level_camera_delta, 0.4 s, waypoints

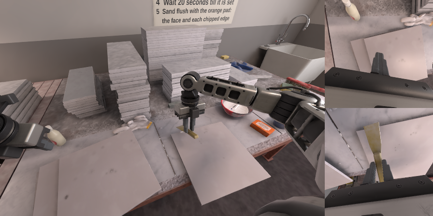R 115 417 347, 7 97 -25, 94 2 34, 19. L -342 326 204, -3 94 34, 100 0 8, 0. Base. Head -20 41. Camera 1326, 0 65 76, 100 0 0

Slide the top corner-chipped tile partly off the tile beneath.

R490521574521447522481 L500500500 B500500500
